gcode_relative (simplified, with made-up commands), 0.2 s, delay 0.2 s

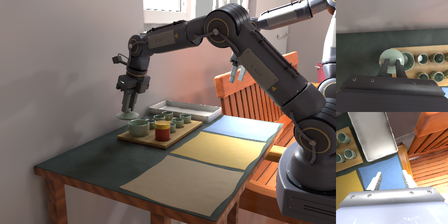R 437 -309 183, 25 -6 -97, -25 -97 -1, 58. L 673 146 128, 30 -4 -95, -14 -99 -1, 20. Base. Camera 31 1024 411, 47 -84 -27, -87 -49 0

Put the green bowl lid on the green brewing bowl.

T2 G91 G1 X-2.5 Y-12.5 Z-11.0 A-0.3 B0.3 C-0.7 S16.0
